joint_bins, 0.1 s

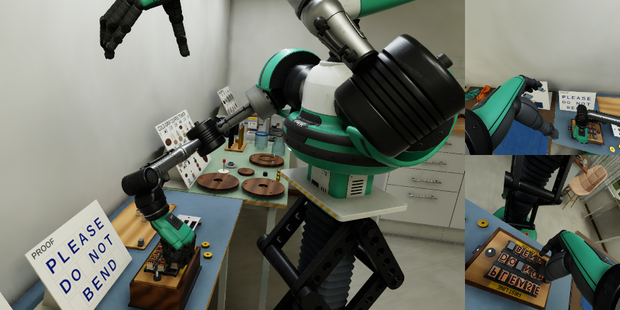R joints 51 22 -67 81 81 -93 -94, 380 -38 99, 9 -10 -99, -84 52 -13, 9, tips 15 30 124, 15 63 126, 7 45 63, -10 43 56, -22 41 51. L joints 102 43 -56 105 83 -95 68, 453 84 596, 0 -35 -94, -100 0 0, 96, tips 15 12 123, 21 -106 124, 4 -106 125, -13 -107 122, -28 -104 102. Torso joints 347. Base. Camera 524 677 611, -34 -89 -31, -94 34 6

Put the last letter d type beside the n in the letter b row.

128 128 128 129 128 128 128 31 128 128 128 128 128 128 128 128 128 128 128 128 128 128 128 128 128 128 128 128 128 128 255 128 128 128 128 128 128 128 128 128 128 128 128 128 128 128 128 128 128 128
